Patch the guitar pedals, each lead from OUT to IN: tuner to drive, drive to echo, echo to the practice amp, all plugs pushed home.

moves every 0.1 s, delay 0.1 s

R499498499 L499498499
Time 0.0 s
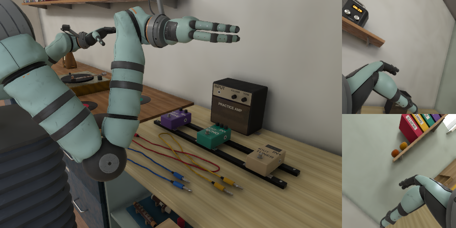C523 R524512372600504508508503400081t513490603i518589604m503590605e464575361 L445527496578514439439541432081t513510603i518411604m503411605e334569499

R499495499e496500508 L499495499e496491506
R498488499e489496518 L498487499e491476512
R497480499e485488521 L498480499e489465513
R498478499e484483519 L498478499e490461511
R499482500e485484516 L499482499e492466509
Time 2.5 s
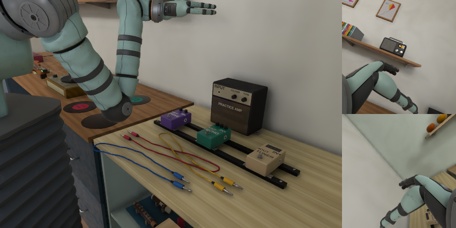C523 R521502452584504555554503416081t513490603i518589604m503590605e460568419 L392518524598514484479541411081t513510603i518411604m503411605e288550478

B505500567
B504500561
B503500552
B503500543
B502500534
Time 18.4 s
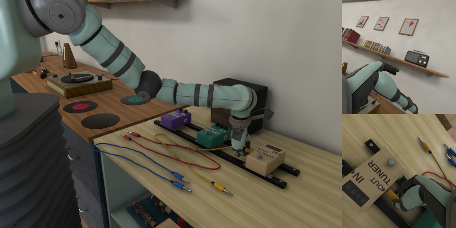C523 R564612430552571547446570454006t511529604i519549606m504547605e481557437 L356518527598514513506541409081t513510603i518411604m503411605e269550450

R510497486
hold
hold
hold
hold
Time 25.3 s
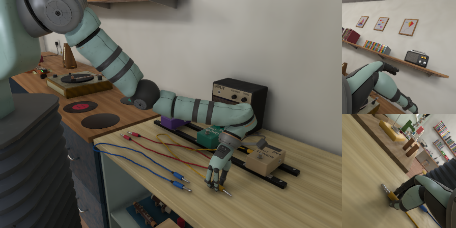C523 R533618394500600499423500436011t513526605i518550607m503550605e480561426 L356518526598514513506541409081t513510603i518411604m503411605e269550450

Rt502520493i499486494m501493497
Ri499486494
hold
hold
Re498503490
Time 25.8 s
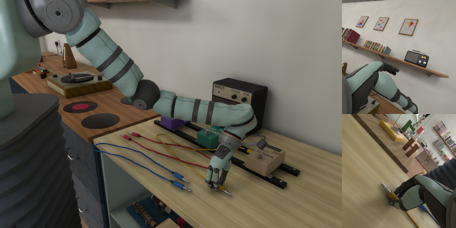C523 R533618394500600499423500436009t513528605i519550606m504549606e480561426 L356518526598514513506541409081t513510603i518411604m503411605e269550450

R501502500e495507475
Re495508466
Re497505463
Re500500462
Re502496464
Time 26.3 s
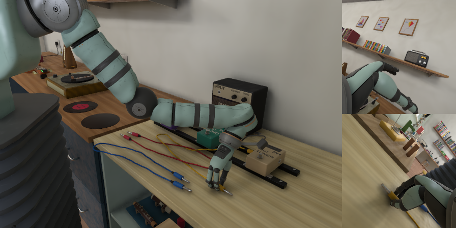C523 R533618394500600499423500436008t513528605i518549606m504549606e479564413 L356518526598514513506541409081t513510603i518411604m503411605e269550450

Re504493468
Re505492472
Re506491477
Re507490480
Re507489483
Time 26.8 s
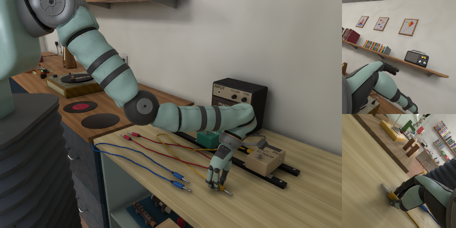C523 R533618394500600500423500436008t513528605i518549606m504549605e481560396 L356518526598514513506541409081t513510603i518411604m503411605e269550450

Re507489486
R500498500
R500493500
R500488500501495500500
R499484500501490499500
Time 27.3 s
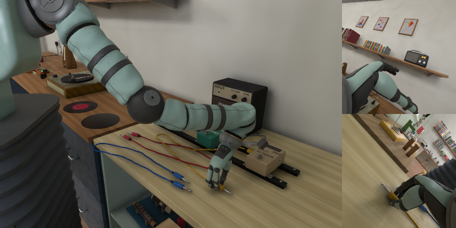C523 R533618394500600500423500436008t513528605i518549606m504549605e484555389 L356518526598514513506541409081t513510603i518411604m503411605e269550450

R498481500501486499500
R498479501501483499500
R496480505501482498500
R494483510501482498500
R492487513501482499500
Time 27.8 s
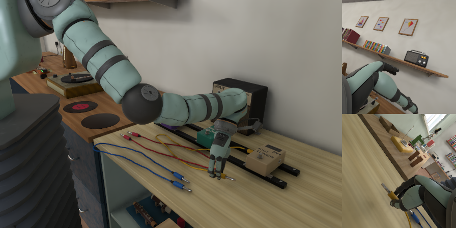C523 R532608395503600502444503417008t513528605i518549606m504549605e482551378 L356518526598514513506541409081t513510603i518411604m503411605e269550450

R491490515501482499500
R491494516501482498500
R490496517501482498500
R489497518501482498500
R490499517501482498500
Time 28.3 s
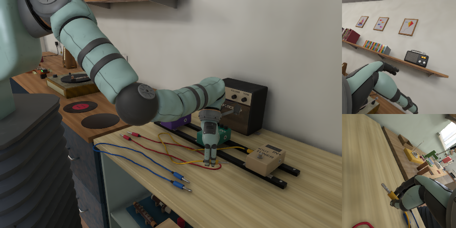C523 R528604404505600504477505403008t513528605i518549606m504549605e480549373 L356518526598514513506541409081t513510603i518411604m503411605e269550450

R490499517501482498500t503519493i499488496m500493497e497501498
R490499518501483498500
R490499518500483497500
R490500517500482497500
R490500517500482497500
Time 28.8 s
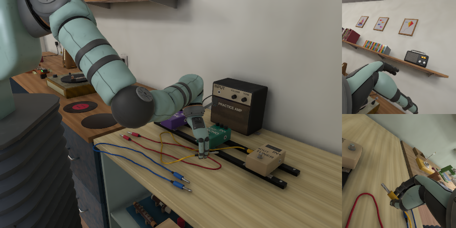C523 R523604414508599507512506401009t513528605i519549606m504549605e478550373 L356518526598514513506541409081t513510603i518411604m503411605e269550450

R490499517500482497500
R490499517500482497500
R490499517500482497500
R490499518500482497500
R490499518500482497500
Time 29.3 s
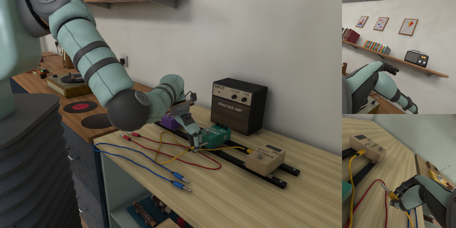C523 R518605425511599509546503411009t513528605i519549606m504549605e476552373 L356518526598514513506541409081t513510603i518411604m503411605e269550450

R490500517500482497500
R490500517499482496500
R490499517499482496500
R490499517499482497500
R490499517499482496500
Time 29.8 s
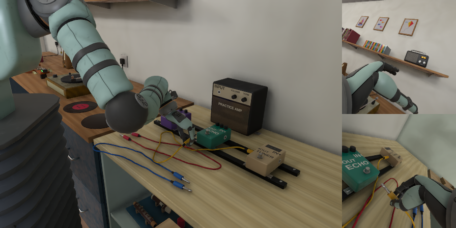C523 R513605435514598512574498433009t513528605i519549606m504549605e475554373 L356518526598514513506541409081t513510603i518411604m503411605e269550450

R490499517499483496500
R491500517499483496500
R491500517499482496500
R492499518499482496500
R494499519499482496500
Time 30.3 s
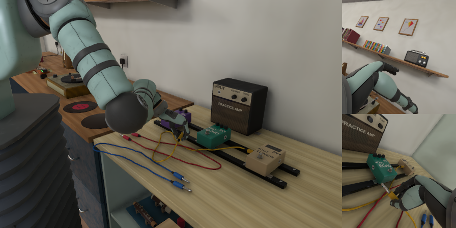C523 R508606445517597514592489462009t513528605i519549606m504549605e475554374 L356518526598514513506541409081t513510603i518411604m503411605e269550450

R496500519499482496500
R499501519499483496500
R502501518498483496500
R504501518498482495500
R507501517498482495500
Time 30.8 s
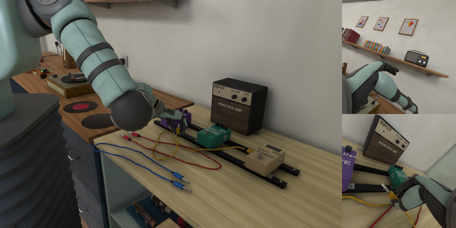C523 R507607456520597517598481495009t513528605i519549606m504549605e478554377 L356518526598514513506541409081t513510603i518411604m503411605e269550450

R510501516498482495500
R511501515498483495500
R512501514498483495500
R514501513498482495500
R515501513498482495500
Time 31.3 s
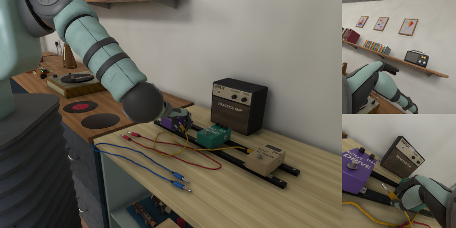C523 R513608466523595519591472529009t514528605i519549606m504549605e484550379 L356518526598514513506541409081t513510603i518411604m503411605e269550450

R514501512498483495500
R514501512497483495500
R514500513498486496500
R514500513499490497500
R513501511499495498500
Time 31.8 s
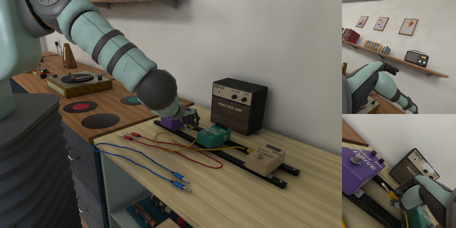C523 R521610473525594522575467558008t514528605i519549606m504549605e491544383 L356518526598514513506541409081t513510603i518411604m503411605e269550450

R512500510
R510499508
R507499506
R504499503
R502499502
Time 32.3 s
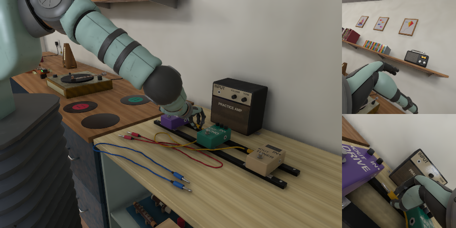C523 R528611479526594522571466561008t514528605i519549606m504549605e494543389 L356518526598514513506541409081t513510603i518411604m503411605e269550450

R501498501
hold
hold
hold
hold
R497498501499498499500
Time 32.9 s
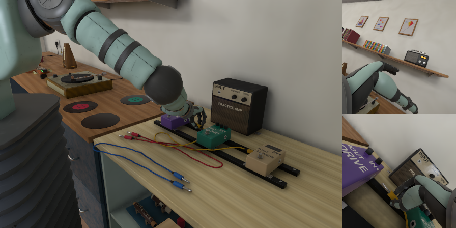C523 R528611480526594522571466561008t514528605i519549606m504549605e494543390 L356518526598514513506541409081t513510603i518411604m503411605e269550450

R494498504498496498500
R492498507498495497500
R490498508498496497500
R491497507498498499500
R493498506499499500500
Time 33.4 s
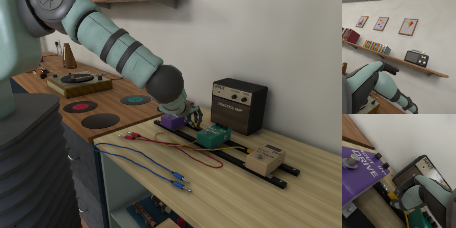C523 R525611483528594521566466567008t514528605i519549606m504549605e495543392 L356518526598514513506541409081t513510603i518411604m503411605e269550450

R494498505
R495498504e497505502
R496498502
R498498500
Ri497487495
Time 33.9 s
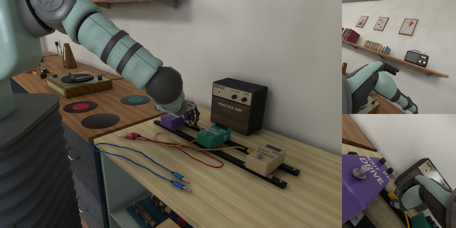C523 R523611486528594520566466568008t514528605i519549606m504548605e495545394 L356518526598514513506541409081t513510603i518411604m503411605e269550450

hold
Rt503523491i498485494m500493497
R498498502t505533483i499478489m500489495
R495498505t505537479i499475487m501487494
R493498506t505537479
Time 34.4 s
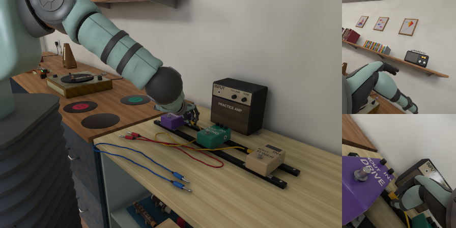C523 R522611486528594520565466568008t514528605i518549606m503548605e495545394 L356518526598514513506541409081t513510603i518411604m503411605e269550450

R492498507i498475487
R492498507
R492497507
R492497506
hold
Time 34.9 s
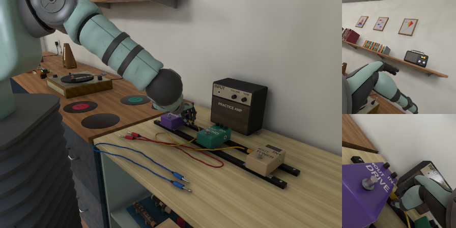C523 R520611489528594520566466567007t513529605i517549606m505548606e494547397 L357517526598514513506541409081t513510603i518411604m503411605e269550450

hold
hold
R495498503
R493498505
R492498506
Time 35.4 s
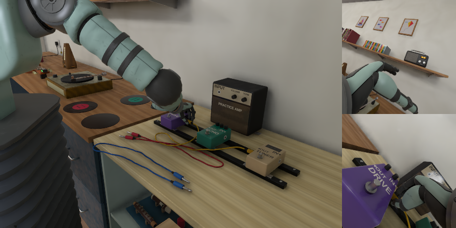C523 R519611490528594520566466567007t513529605i517549606m505548606e494547397 L357518526598514513506541409081t513510603i518411604m503411605e268549450

R493498505
R493498505
Rt507537479m499486493
Rt506536480i499474486m499487493
hold
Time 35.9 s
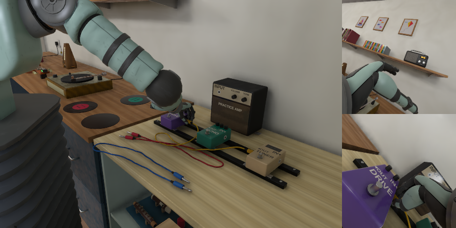C523 R519611490528594520566466567007t512529605i517549606m503549606e494547398 L357517526598514513506541409081t513510603i518411604m503411605e268549450

R494498504t504529487i499480491m501490495
R497498501t502510497i500493498m501496499
R499498498t501500500i500501500m501500500
R499498498t500499500i499501500m500501500
Rt500499499i499501499m500502499
R497492498t500498499i500502499m500502499
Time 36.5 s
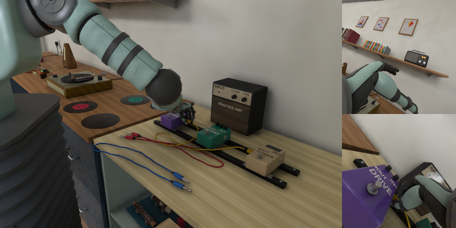C523 R519611490528594520566466567011t512527605i517551607m503550606e494547397 L356518526598514513506541409081t513510603i518411604m503411605e268549450

R495484497t500495499i500505499m500505499
R491475494t500494500i500506500m500506500
R483471491t500496500i500504500
R469475488498499501500t501499500m500502500e504489489
R456482485496497503500i501500500
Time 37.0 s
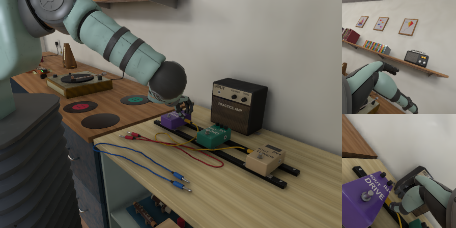C523 R514602488528594520565466568023t512521604i517557606m503556605e497541394 L356518526598514513506541409081t513510603i518411604m503411605e269550450

R450490484495496505500
R448497484494495506500
R448501484494495507500e496507500
R449504485494495507500e493511501
R454509486494495507500e492513503
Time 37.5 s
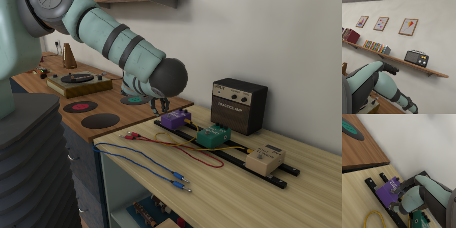C523 R487598480518597513563478575023t513522604i518557606m503557605e497540391 L356518526598514513506541409081t513510603i518411604m503411605e269550450

R460513488494495507500e492513504
R469515491494494507500e494510504
R479513494494494507500e497505503
R487509496495496506500
R492505497497497505500
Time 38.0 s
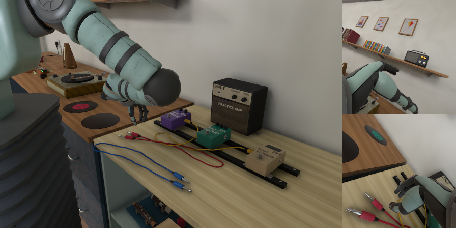C523 R467605474505600503556495582023t513522604i518557606m503557605e493546393 L356518526598514513506541409081t513510603i518411604m503411605e269549450

hold
hold
hold
hold
hold
R499503500
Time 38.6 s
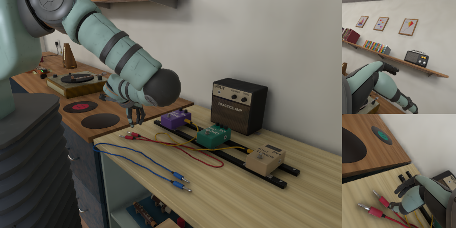C523 R465607474500600501554499584023t513522604i518557606m503557605e494546393 L356518526598514513506541409081t513510603i518411604m503411605e269549450

R500508500
R500514500499500500500
R500518501
R500518500
R500515499
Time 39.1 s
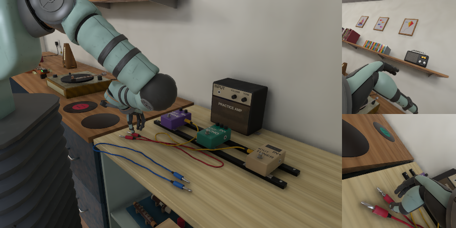C523 R465614474500600500554500584023t513522604i518557606m503557605e491549394 L356518526598514513506541409081t513510603i518411604m503411605e269549450

R500511499
R500507499
R500503499
hold
hold
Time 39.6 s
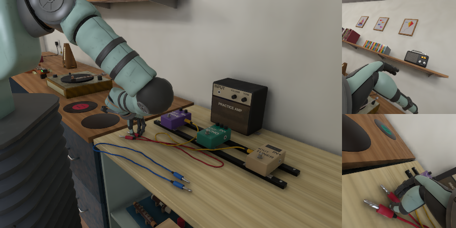C523 R465618475500600500554499584022t513522604i518556605m503557605e489551394 L356518526598514513506541409081t513510603i518411604m503411605e269549450

hold
Rt500504500i500495500m500495500
hold
Ri500495500m500495500
Rt500503501i500494500m500495500
Rt500503500i500493499m500495500
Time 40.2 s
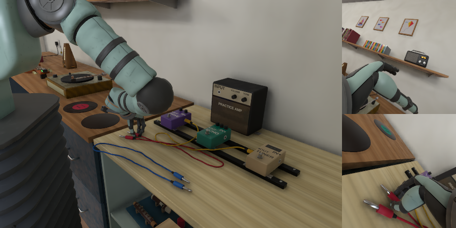C523 R465618475500600501554499584015t513525604i518555606m503551605e489551394 L356518526598514513506541409081t513510603i518411604m503411605e269549450

Rt500504500i500492499m500495500
Rt500499500i500491499m500500499
hold
Rt500504499i500497499m500497499
Rt501512497i499493497m500495499
